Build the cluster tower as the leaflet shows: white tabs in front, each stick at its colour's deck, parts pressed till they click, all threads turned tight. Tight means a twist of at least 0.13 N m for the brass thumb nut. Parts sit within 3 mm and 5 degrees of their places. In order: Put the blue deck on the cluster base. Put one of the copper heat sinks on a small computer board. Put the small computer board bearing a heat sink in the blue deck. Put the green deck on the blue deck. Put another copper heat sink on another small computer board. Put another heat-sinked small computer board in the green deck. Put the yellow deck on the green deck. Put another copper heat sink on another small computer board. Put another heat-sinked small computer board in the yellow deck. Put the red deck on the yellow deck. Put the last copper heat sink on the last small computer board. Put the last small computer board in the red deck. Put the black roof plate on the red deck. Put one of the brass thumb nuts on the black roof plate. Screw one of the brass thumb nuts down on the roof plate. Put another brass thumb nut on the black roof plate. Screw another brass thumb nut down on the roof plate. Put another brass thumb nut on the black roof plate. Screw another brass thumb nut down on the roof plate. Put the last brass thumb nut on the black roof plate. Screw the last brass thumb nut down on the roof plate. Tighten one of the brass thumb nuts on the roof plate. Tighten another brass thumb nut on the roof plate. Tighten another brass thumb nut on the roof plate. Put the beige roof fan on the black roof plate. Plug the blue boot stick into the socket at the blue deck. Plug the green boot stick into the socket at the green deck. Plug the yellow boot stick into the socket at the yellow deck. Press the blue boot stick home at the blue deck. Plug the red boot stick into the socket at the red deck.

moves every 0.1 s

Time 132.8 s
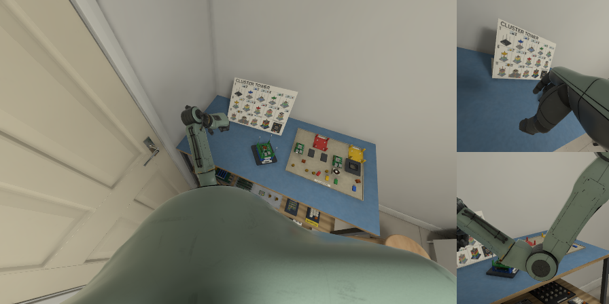C558 R487669392500599517586491550051t520508649i519604650m508552590r487549579e486656292

B475497571
B475497570
B475497568
B475497566
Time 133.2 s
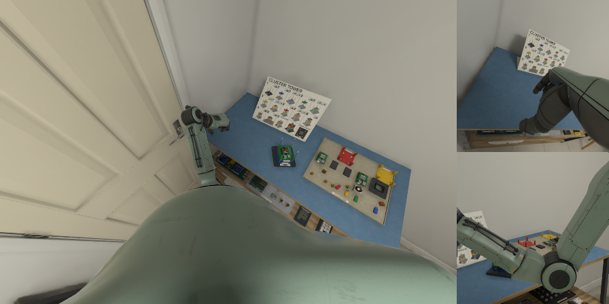C558 R487669392500599517586491550051t520508649i519604650m508552590r487549579e486656292

B476498563
B477498560
B478498559
B479498556
